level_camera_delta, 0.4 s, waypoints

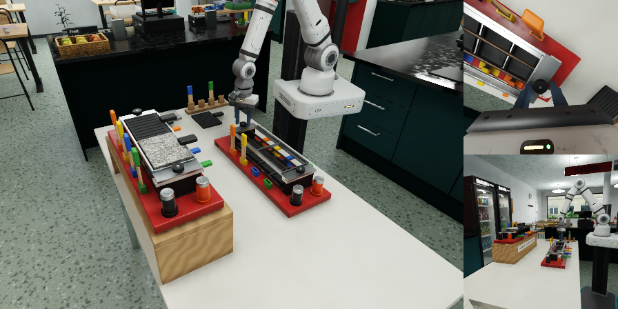R 46 594 1125, 0 100 0, -92 0 40, 38. Base. Camera 719, 0 56 83, 100 0 0

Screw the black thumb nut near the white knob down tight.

R499501499500395500499 B500500500
